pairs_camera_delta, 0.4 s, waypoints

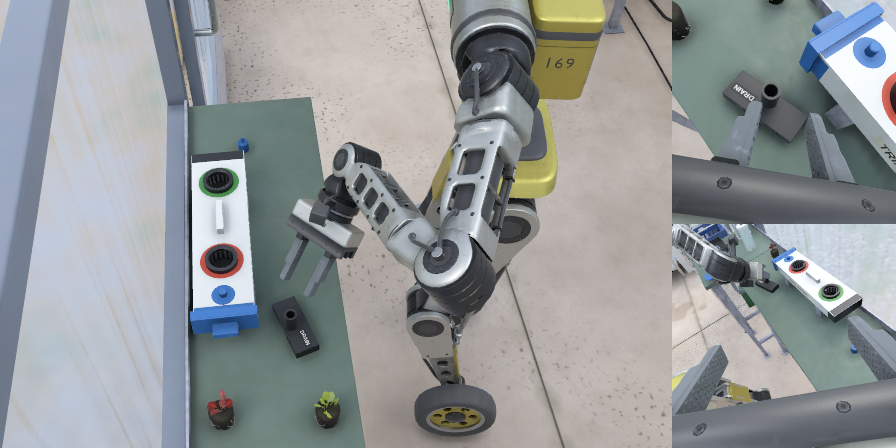R -17 -434 1351, -23 96 -16, -96 -19 22, 110. L -59 91 1248, -44 87 23, -77 -49 41, 40. Base. Camera 1971, 0 -63 -78

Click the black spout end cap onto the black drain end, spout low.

R: position x=+0 y=+0 z=+0 | L: position x=+14 y=+6 z=+0 rotation rx=-1.4 ry=-3.3 rz=-1.3 | base forward=+0 left=+0 turn_left=+0.0
